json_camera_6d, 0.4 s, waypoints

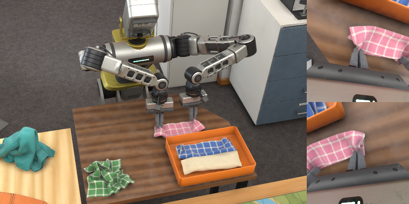R 26 97 1885, 0 86 51, -99 7 -12, 3. L 173 68 1921, 3 86 51, -96 16 -22, 4. Base. Camera 2164, 2 -74 -67
{"right": {"position": [0.026, 0.097, 1.885], "rotation": [0.138, 0.501, -0.854, -0.990, 0.073, -0.117], "gripper": 0.003}, "left": {"position": [0.173, 0.068, 1.921], "rotation": [0.269, 0.486, -0.832, -0.963, 0.162, -0.217], "gripper": 0.004}, "base": [0.000, 0.000, 0.000]}

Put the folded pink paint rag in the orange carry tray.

{"right": {"position": [0.066, 0.038, 1.768], "rotation": [0.273, 0.476, -0.836, -0.961, 0.167, -0.219], "gripper": 0.001}, "left": {"position": [0.229, 0.011, 1.801], "rotation": [0.257, 0.472, -0.843, -0.966, 0.158, -0.206], "gripper": 0.001}, "base": [0.000, 0.000, 0.000]}
